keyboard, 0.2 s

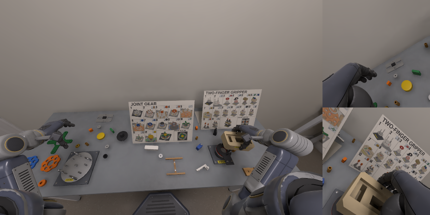R 408 531 276, 1 100 0, 8 0 100, 78, tips 16 2 124, 21 94 125, 5 95 126, -12 95 122, -27 93 108. L -456 474 271, -4 98 17, 22 17 -96, 95, tips 15 9 124, 21 -101 126, 4 -102 125, -13 -103 122, -28 -102 104. Base. Head -3 46. Camera 726, 0 72 70, 100 0 0

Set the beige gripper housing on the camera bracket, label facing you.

R> a19 f3 s2 q5 x15 L> x1
